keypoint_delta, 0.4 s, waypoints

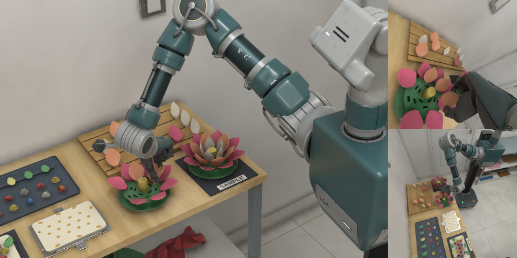R -140 948 1183, 17 98 5, 13 -7 99, 23, tips 15 20 124, 15 73 125, 7 44 64, -10 42 58, -22 41 52. Base. Camera 1035, -3 57 82, 100 5 0

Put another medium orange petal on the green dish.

R500516500502498515498501485t501507499i500494499m500500500r500499500l501499501 B500500500
